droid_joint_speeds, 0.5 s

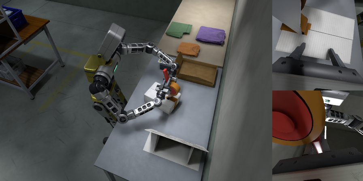R joints 37 15 -35 85 132 -41 74, 520 49 311, 21 92 33, -88 33 -34, 22. L joints 78 32 -89 65 117 -75 -84, 515 115 120, -19 -53 -83, -94 34 0, 80. Torso joints 437. Base. Camera 582 -974 1411, -19 60 -77, 96 26 -4

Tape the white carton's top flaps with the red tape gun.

[-0.23, 0.10, -0.15, 0.48, -0.15, 0.24, -0.11, 1.00, -0.01, 0.00, 0.02, -0.01, -0.01, -0.01, 0.00, 0.27, -0.001, 0.000, 0.000, 0.000]
